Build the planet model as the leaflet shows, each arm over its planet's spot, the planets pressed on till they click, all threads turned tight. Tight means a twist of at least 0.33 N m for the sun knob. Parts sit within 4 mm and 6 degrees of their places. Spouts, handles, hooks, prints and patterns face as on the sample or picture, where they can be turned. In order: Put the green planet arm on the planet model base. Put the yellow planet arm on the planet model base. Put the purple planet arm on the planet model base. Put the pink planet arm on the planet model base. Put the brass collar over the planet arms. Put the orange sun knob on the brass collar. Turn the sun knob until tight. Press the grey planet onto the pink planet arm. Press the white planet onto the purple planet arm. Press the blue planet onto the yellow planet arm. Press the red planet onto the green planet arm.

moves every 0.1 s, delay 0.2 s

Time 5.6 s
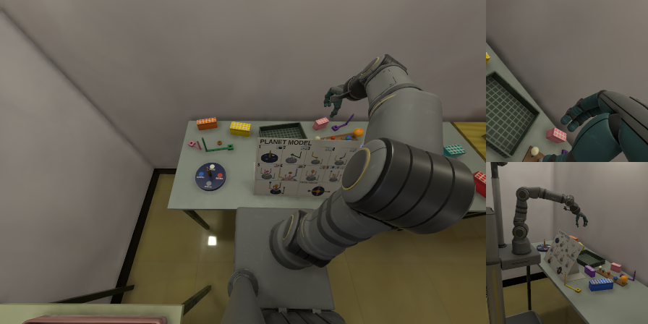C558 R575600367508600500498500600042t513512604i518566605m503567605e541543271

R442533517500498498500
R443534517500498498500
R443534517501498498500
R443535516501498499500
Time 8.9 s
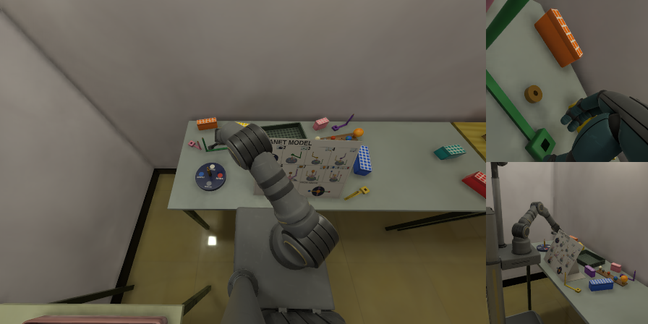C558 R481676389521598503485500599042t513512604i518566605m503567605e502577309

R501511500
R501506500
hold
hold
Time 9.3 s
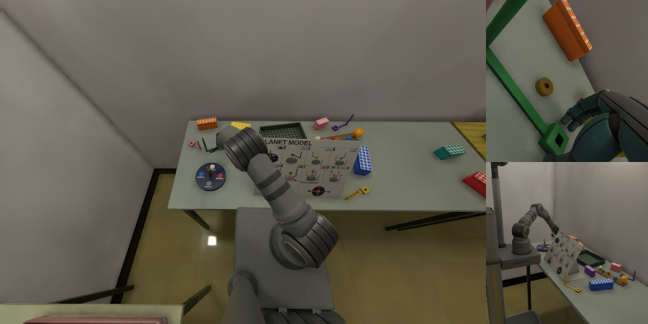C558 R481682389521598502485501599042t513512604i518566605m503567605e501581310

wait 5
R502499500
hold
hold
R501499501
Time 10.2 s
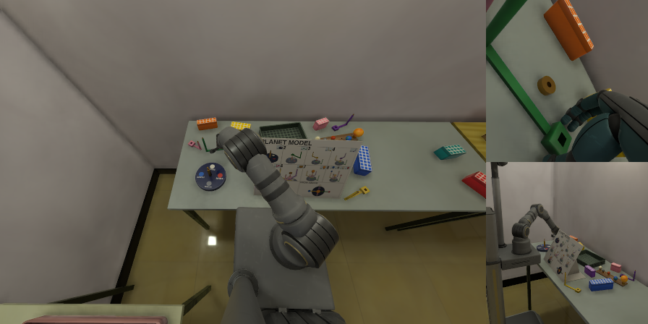C558 R482683389520598502485501599042t513512604i518566605m503567605e500581310

hold
Rt500505500i500495500m500495500
R500501500
Rt500505500m500495500
Rt500504500i500496500m500495500
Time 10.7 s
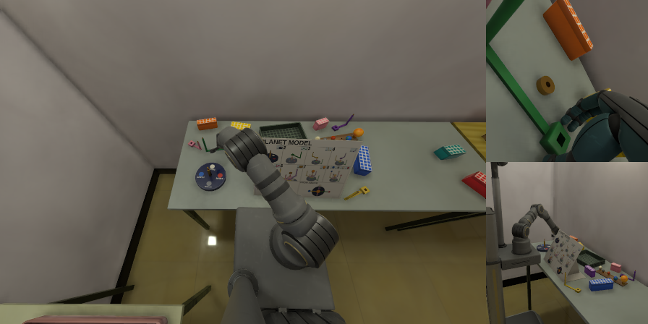C558 R482683389521598502485501599041t513513604i518566605m503566605e500581310

Rt500504500i500496500m500495500
Ri500496500m500495500
Rt500498500i500496500m500499500
Rt500503500i500499500m500499500
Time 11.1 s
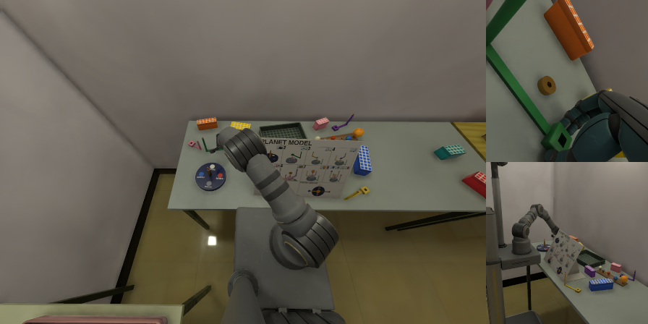C558 R482683389521598502485501599029t513518604i518560605m504560605e500581310

Rt501512498i500495499m500497499
Rt502521495i500491498m500494498
R501498500t502520494i500489497m500493497
R501494500501499500500t501520494i499487496m500491497
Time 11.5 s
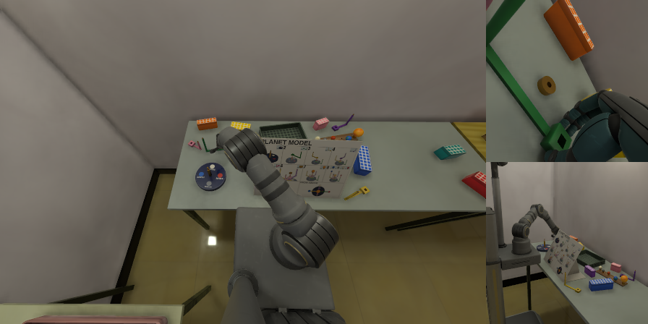C558 R482683389521598502485501599028t513518604i518558605m503559605e500581310

R501488500501496500500
R501483499500490500500
R501480499500484500500
R501479499500480500500
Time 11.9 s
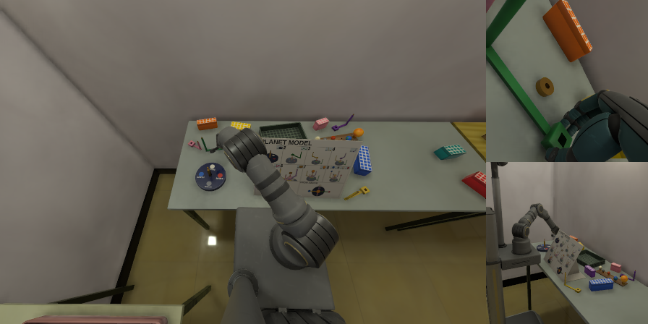C558 R481681389520598504484500599025t513520604i517558605m503558605e500580309

R500482499500480500500
R500485499500483500500
R501490499500488501500
hold
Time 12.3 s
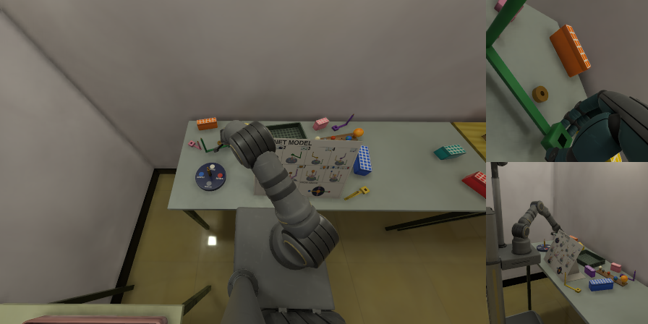C558 R481674389520598508463500593025t513520604i517558605m503558605e505574309

R501498499
hold
hold
hold
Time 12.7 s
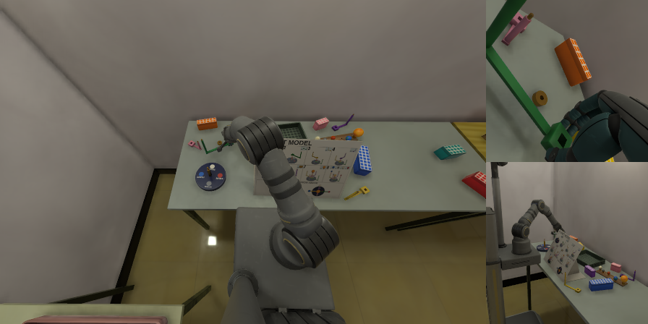C558 R481672388518598510453500588025t513520604i517558605m503558605e508571309

R501498500499497500500
R500495499499494500500
R501490499500488500500
R500486497500483500500
R499483496500479500500
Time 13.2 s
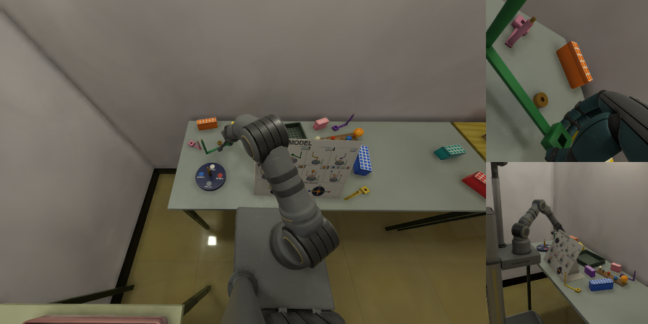C558 R481671388518598510449500586025t513520604i517558605m503558605e511570310

R498481495500477500500
R496481494500476501500
R495481493500476501500
R495482492499476501500
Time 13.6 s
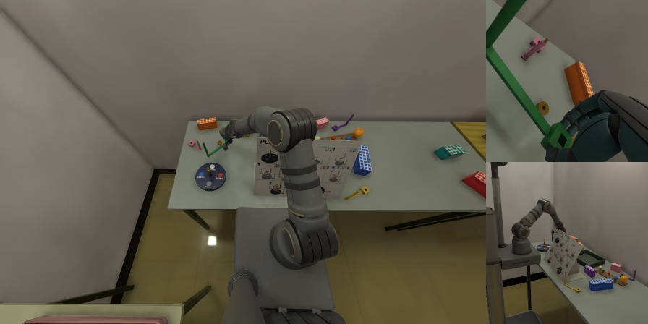C558 R480666387515598515429501571025t513520604i517558605m503558605e525568314

R494483490499476501500t500520494
R493484489500476501500
R492486487500476501500
R492488486500476501500
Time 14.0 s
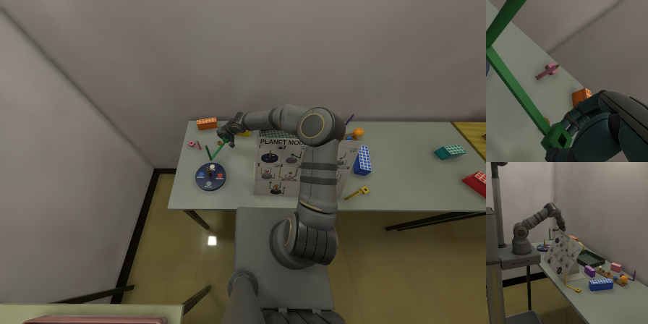C558 R478660384510598518412501547025t513520604i517558605m503558605e545573319

R492490486500476500500
R491491485500476500500
R491493484500476500500
R492494483500476500500
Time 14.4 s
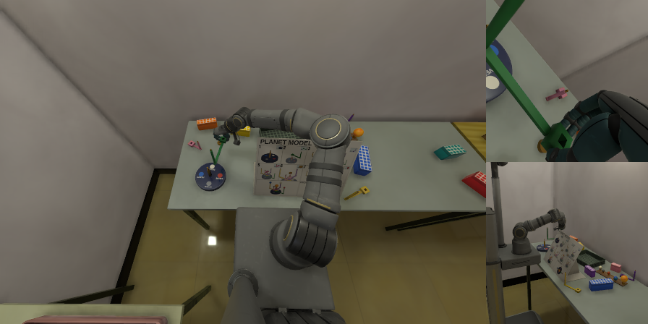C558 R474655379504598520402500520025t512520604i517558605m503558605e556581321

R492495483500476501500
R492496483500476500500
R492496483500476500500
R492497483500476500500e496520506
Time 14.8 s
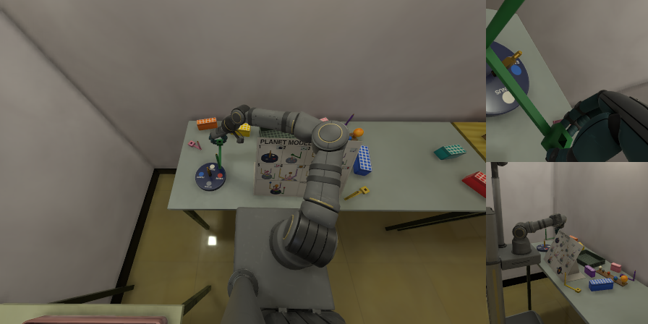C558 R471653373498598521400500490025t512520604i517558605m503558605e559589323

R493497483499476500500
R493497483499476500500
R493497482500477500500
R493498482500477500500
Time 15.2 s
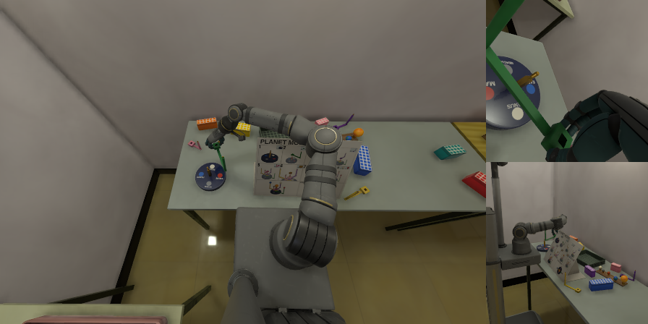C558 R468652367492598519408500461025t512520604i517558605m503558605e558596325

R493498482500477500500
R494498482500476500500
R494498482500476500500
R494498482500476500500
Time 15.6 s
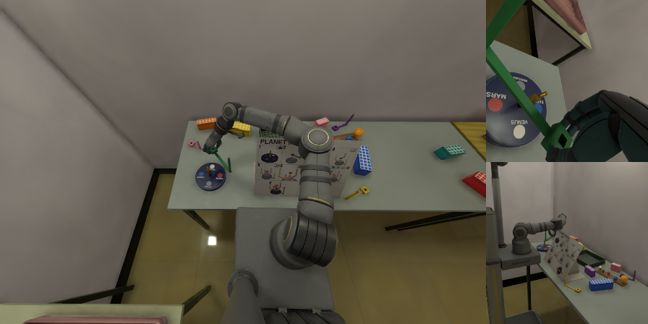C558 R465652361487598516423500437025t512520604i517558605m503558605e554599327

R494499482500476500500
R494500482500477500500
R494500482499477500500
R494501482499477500500
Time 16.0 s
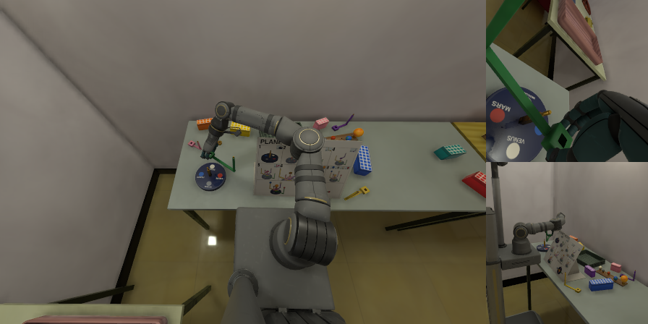C558 R462651354483598512445500416025t512520604i517558605m503558605e548601328

R495502483500476500500e478507502
R495505484500477500500
R496506486500479500500
R498507490500484500500
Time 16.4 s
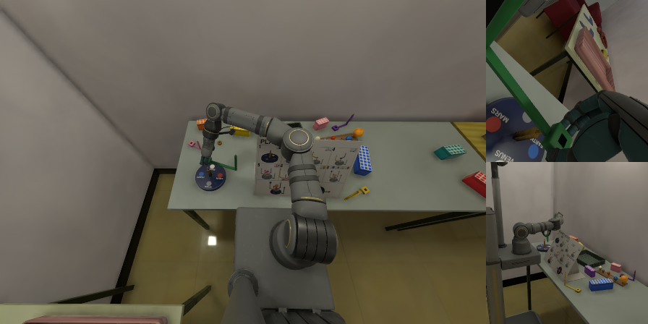C558 R460652348480598506471500404025t512520604i517558605m503558605e541602329

R499506494500489500500
R500503497500494500500
hold
hold
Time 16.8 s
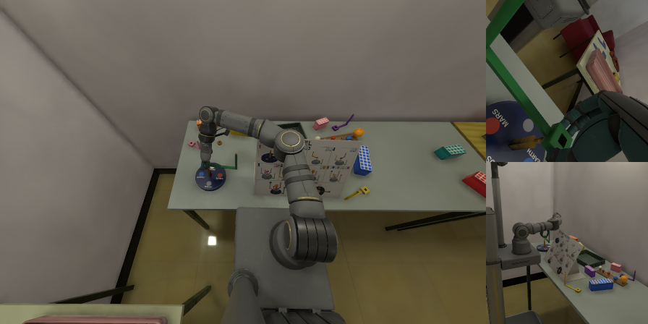C558 R459655344479598502490500400025t512520604i517558605m503558605e535604329

hold
R502500500500499498500
R503501499500499497500
R503502498499499497500
R502502498499499498500
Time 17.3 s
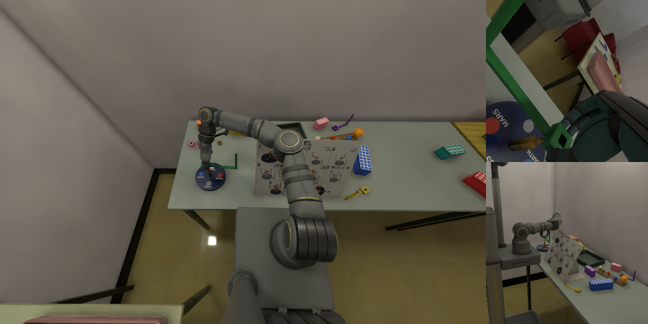C558 R459655344480598501492500400025t512520604i517558605m503558605e534604329

R502504499
R501507500
R501511500
R501513500
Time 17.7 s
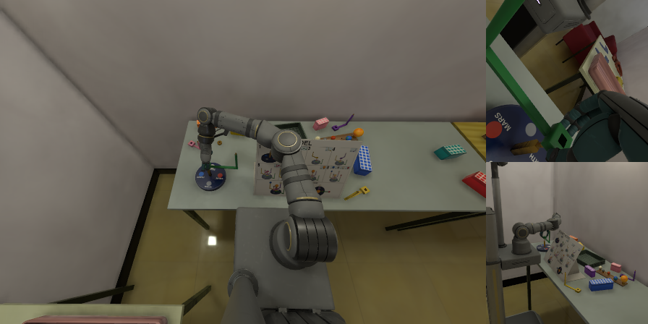C558 R459656343483598500493499400025t512520604i517558605m503558605e533604329

R501513500
R501512500
R500511500
R500511500
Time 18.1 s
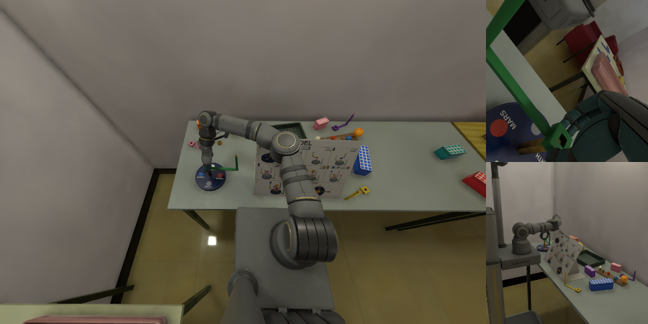C558 R459660343483599500493499400025t512520604i517558605m503558605e533606329

R501515500
R501519500
R501522500
R501522500e498514499
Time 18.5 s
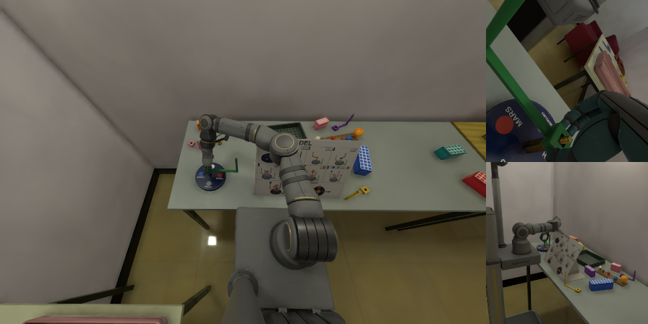C558 R459665343483599500493499400025t512520604i517558605m503558605e532608329

R501520500
R501518500
R501515500
R501512500
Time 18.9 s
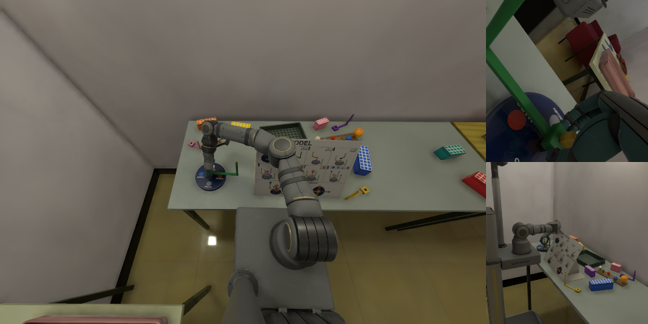C558 R459673343483599500493499400025t512520604i517558605m503558605e532613329

R501507500
hold
hold
hold
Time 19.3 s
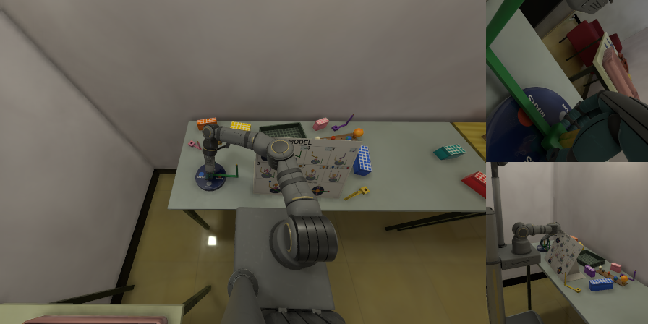C558 R459678343483598500493499400025t512520604i517558605m503558605e531615329

R501500500t500510498i500494499m500496499
Rt501500500i500499500m500499500
R501500500500501500500t500499500i500501500m500501500
Rt500499500i500502500m500502500
R501497500t500499500i500502500m500502500
R501494500t500498500i500503500m500503500
R501486500t500493500i500507500m500507500
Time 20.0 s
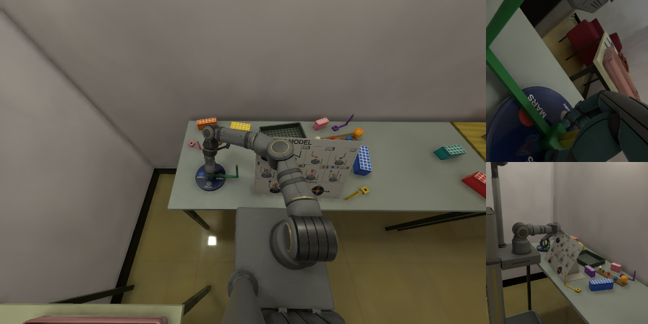C558 R459678343483599500492499400029t512518604i517560605m503560606e531615329

R501477500t500494500i500505500
R502463499500502500500
R504452499500506500500i500501500m501501500
R511444497500511499500t501500500e528475501
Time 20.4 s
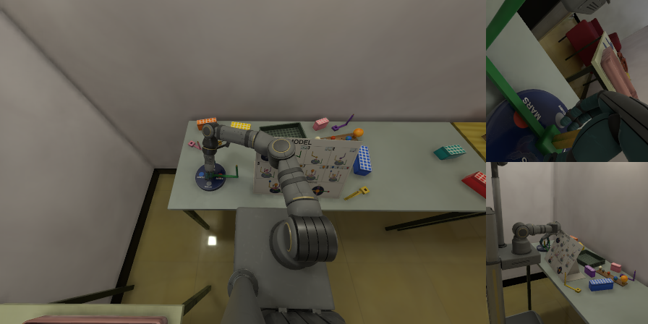C558 R459674343483599500492499400040t512513605i517565605m503566606e532613329

R519442494500516499500
R530445491500520499500
R539450488499522499500
R548459485499523499500
